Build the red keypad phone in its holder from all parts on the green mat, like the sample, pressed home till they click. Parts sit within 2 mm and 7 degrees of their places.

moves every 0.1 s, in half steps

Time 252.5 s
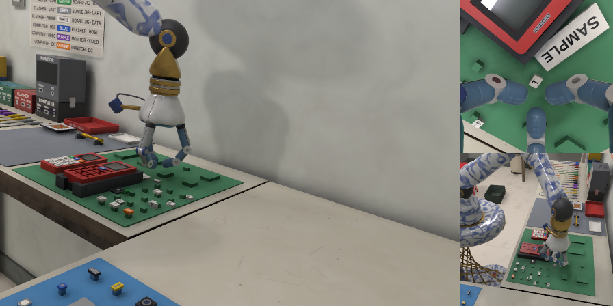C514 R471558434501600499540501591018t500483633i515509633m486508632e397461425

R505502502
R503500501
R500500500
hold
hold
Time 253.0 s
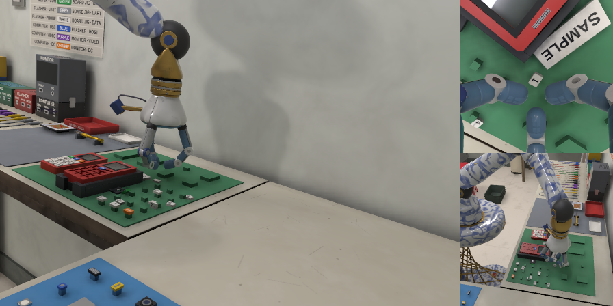C514 R471559434501600499540501592018t500483633i515509633m486508632e398461425

R500512500
R500526500
R500532500500502500500
R499530498
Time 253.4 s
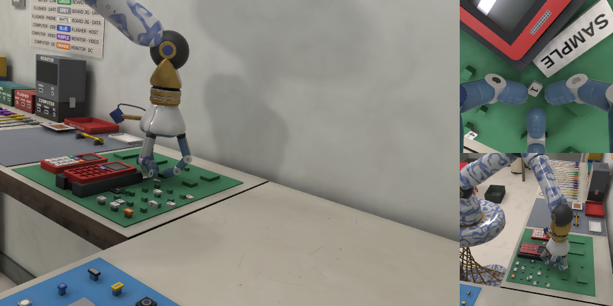C514 R471564434501600499541501591018t500483633i515509633m486508632e399463426

R499520498
R500512500
hold
hold
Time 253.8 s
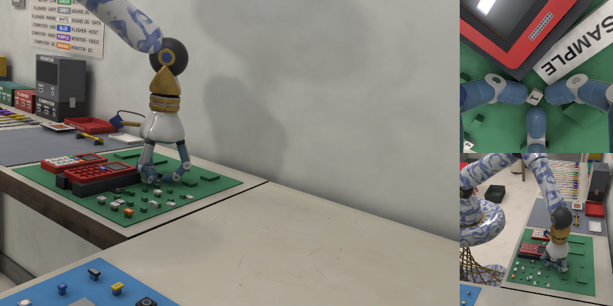C514 R471566434501600499541501591018t500483633i515509633m486508632e400464427

Rt500503500i498499500m502499500
Rt500505500i496497500m504498500
Rt500505500
Rt500502500i498499500m502499500
Rt500502499i496498498m504498498
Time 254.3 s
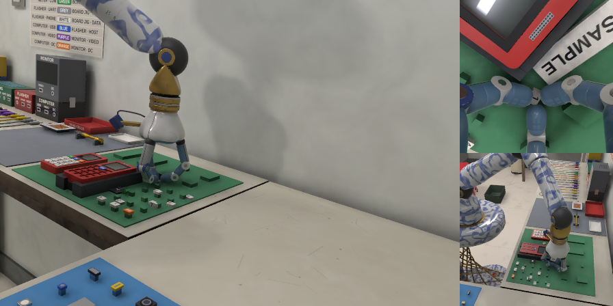C514 R471566434501600499541501591010t500487633i512506633m489507633e400464427

Rt500503498i495498497m505497497
R500502500i495497497
Rt500504497i495497496m506497496
Ri494497496m506496496
Rt500505497i493496495m507496495
Rm508496495
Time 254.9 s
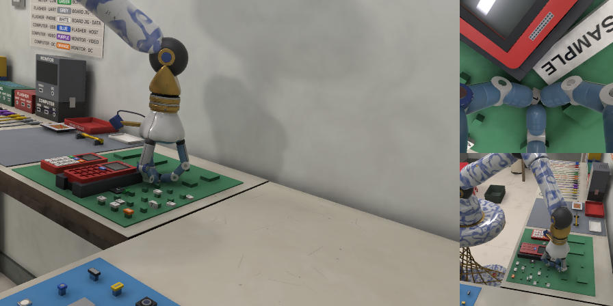C514 R471566434501600499541500591009t500488632i511506632m489506632e400464427

R500500500t500506496i492495494m508495494
R499492498
R497484499t500507496i491495493m510494493
R492470497500502500500t500507495i490494492m511494492
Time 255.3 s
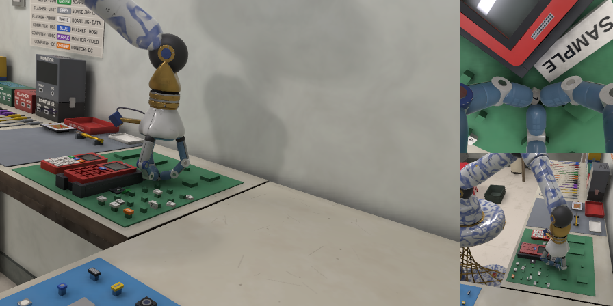C514 R471564434501600499541501591009t500488632i511506632m489506633e400463426

R482460493500506500500e473476494
R463458485500508500500t500509494i489493491m512493491e457466492
R445462478500510500500
R432468473500514500500i488493491
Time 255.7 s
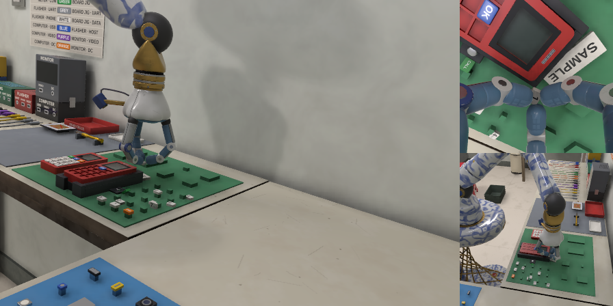C514 R462556430502600500547500588009t500488632i511506632m489506633e391456424

R426474469498516501500
R424486469498514501500
R431496471498512501500e447470477
R444504476498508501500e459482485
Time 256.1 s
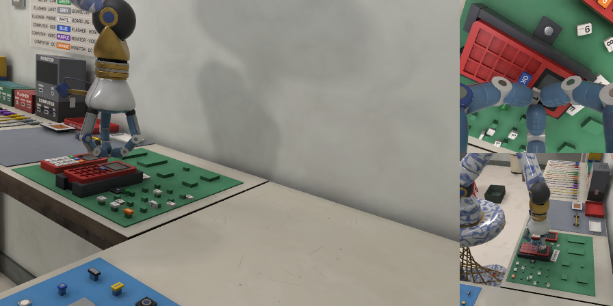C514 R447553424502600500556499583009t500488633i511506632m489506633e379447418

R457512481498506501500
R474514489
R487512495
hold
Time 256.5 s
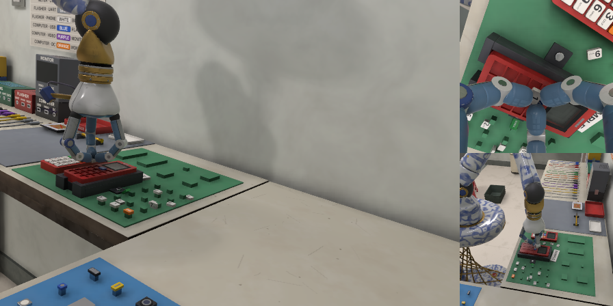C514 R442556422502600499557500582009t500488633i511506632m489506633e375445416

R499502498
hold
R500500500
hold
R500506500501500502500
R500512500
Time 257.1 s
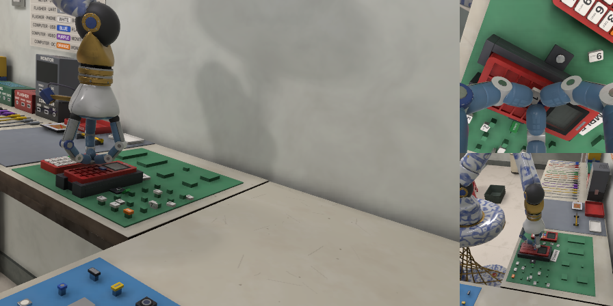C514 R442557422501600499557500582009t500488633i511506632m489506633e376445416

R502514499501502502500
R500510500
R500506500500500500500
R500504500t500507495i491495494m510495493
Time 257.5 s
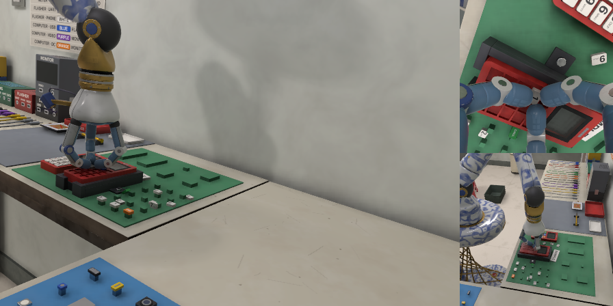C514 R442559422500600499558500582009t500488633i511506632m489506632e377446418

Rt500502498i497498498m504498498
Rt500499500i501500500m499500500
Rt500498500i501501500m499501500
Rm498501500
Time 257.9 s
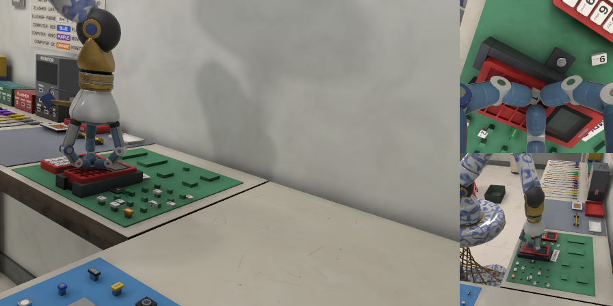C514 R442559422501600499558500582010t500486632i512506632m489506632e377446418

R502498499i501501500
R502494499t500503500i498499500m499501501
R499494498t500505500i496498500
R497494497t500505500
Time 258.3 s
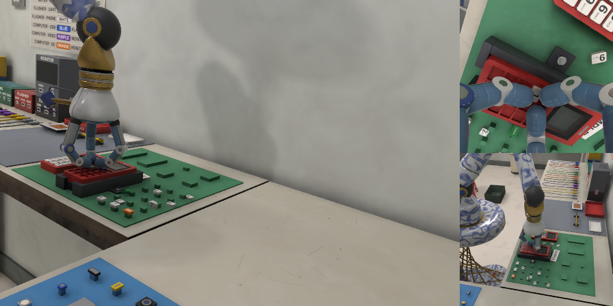C514 R442558421501600499558500582008t500489633i510506633m488507633e377446417

Rt500505500i496498500
Rt500505500i496497500
R500502500t500505500i496497500
Rt500501499i499499499m501499499
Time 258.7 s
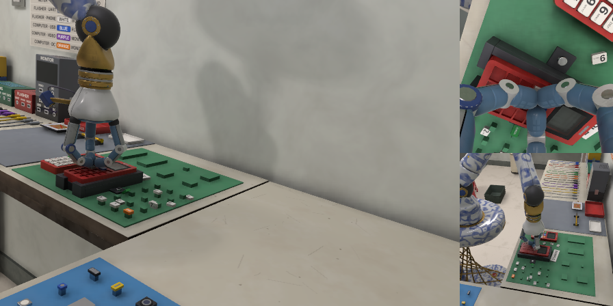C514 R441558421500600499558500582003t500494634i507504634m488507633e377446417

R500504500t500503498i496498497m504498498
R500508500m504497498
R500508500i496497497
R500510500t500505497i493495495m506497497
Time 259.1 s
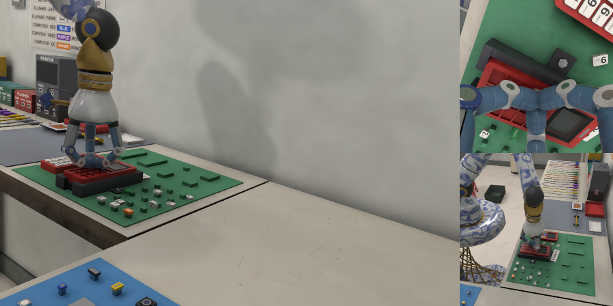C514 R441559421501600499558500582000t500494632i506505632m491505631e377446417

Rt500508494i489492491m510495493
Rt500509494i488492490m510494492
hold
hold
R502496499m509495493
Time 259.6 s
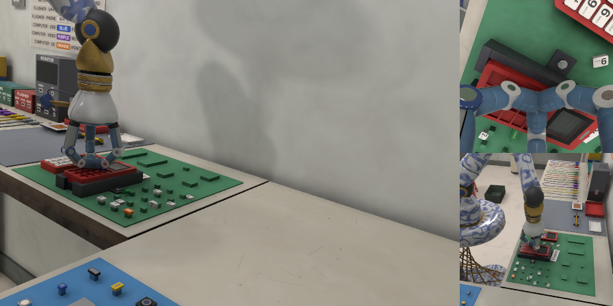C514 R441560421501600499558500582000t500495631i505505631m493505630e378446417

R503486501t500508495i489492491
R503482512t500503497i493494494m505497496
R505484526500496500500t500494500i502499499m498501500e491506510
R508492549500492500500t500488502i509503501m493503502
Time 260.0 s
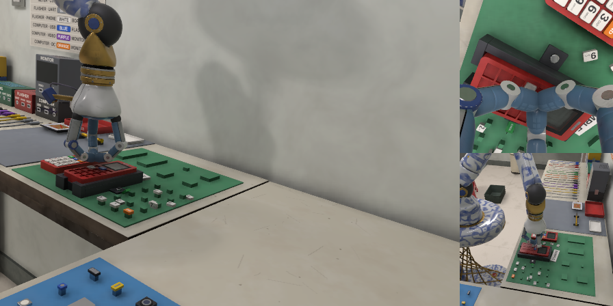C514 R442556424500600499557500582000t500494631i506504631m492504630e376446417

R511498567500486500500t500489502i509504501m493504502
R515504581500482500500
R517508586500480500500
R513510577502482499500e509534531
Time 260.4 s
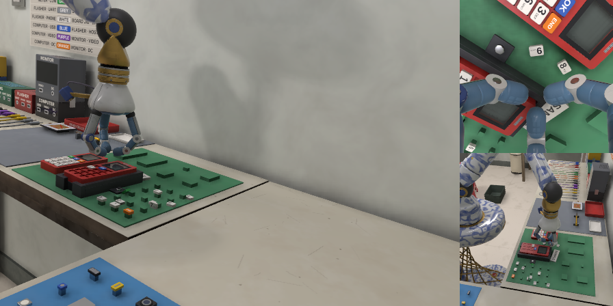C514 R445557441501600498546501589017t500483633i514508632m486508632e377452424

R511510561502486499500
R507510543502492499500
R505508526502496499500
R502504510
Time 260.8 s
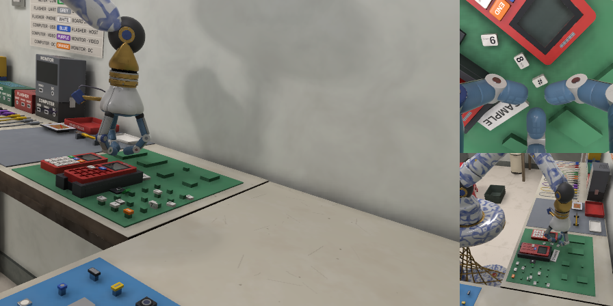C514 R447559450501600499540501592018t500483633i515508633m486508632e379457428

R501502502
hold
hold
R500512500
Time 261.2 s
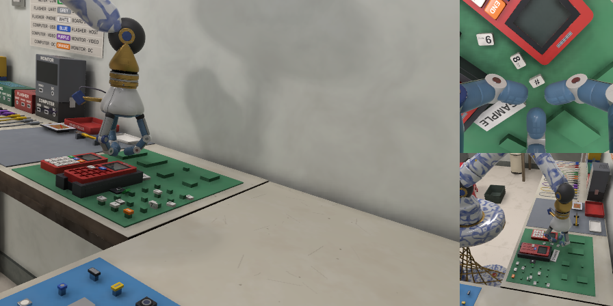C514 R447559451501600499540500592018t500483633i515508633m486508632e379457428

R500524500
R500528500
R500526500
R500520500
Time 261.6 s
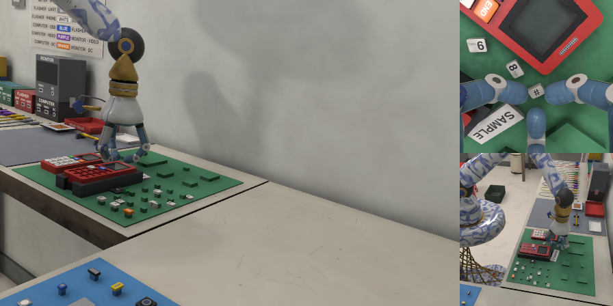C514 R447565451501600499540500592018t500483633i515508633m486508632e380460430

R499512498
R499504498
hold
Rt500504500i498499500m502499500
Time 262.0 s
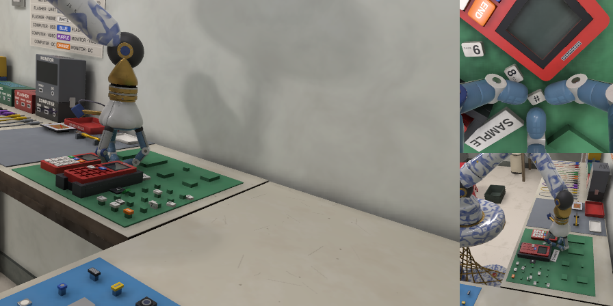C514 R447566451501600499540500592018t500483633i515508633m486508632e381460430

Rt500506500i496498500m504498500
R500500500
Ri496498500m504498500
Rt500502498i497498498m503498498
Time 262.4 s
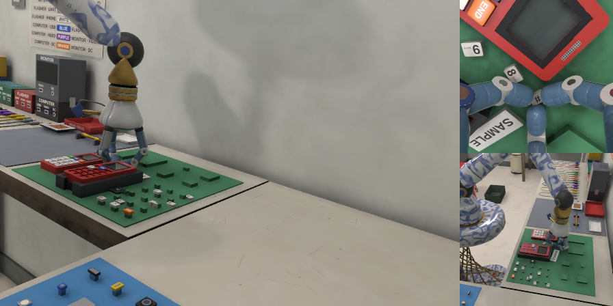C514 R447566451501600499540500592010t500488633i512507633m489507633e381460430

Rt500506495i492496494m507496494
Rt500509493i488493490m512493490
hold
hold
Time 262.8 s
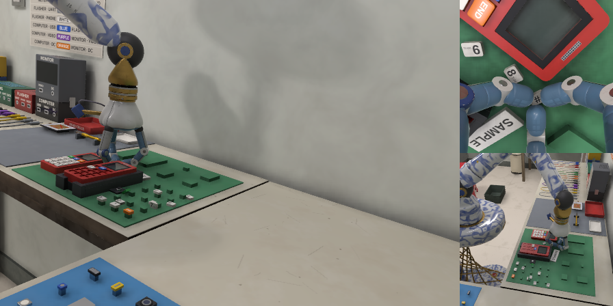C514 R447566451501600499540500592009t500488633i511507632m488506632e381460430

hold
R501492497
R499482494
R498470479500496500500
R497464462500492500500e490468476
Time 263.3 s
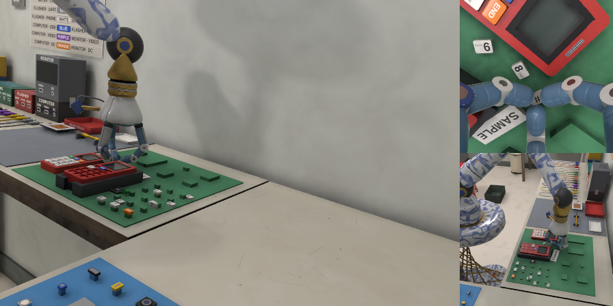C514 R446563449501600499539500592009t500488633i511507632m488506632e380457428

R494464440500486500500e490460465
R492466421500480500500e493452453
R490470406500478500500e498448444
R492474399498476501500e502450443
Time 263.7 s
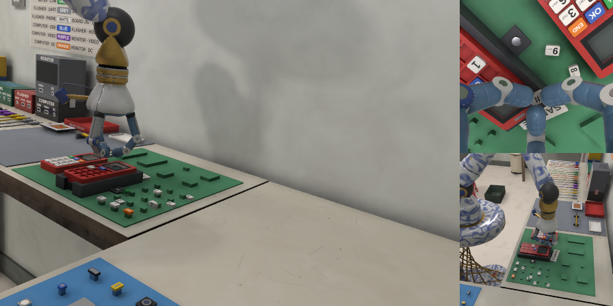C514 R445556433502600500526499596009t500488633i511507632m488506632e378447418

R491482402498476501500e507456445
R491490408498480501500e508466449
R494500424498484501500
R495508443498490501500
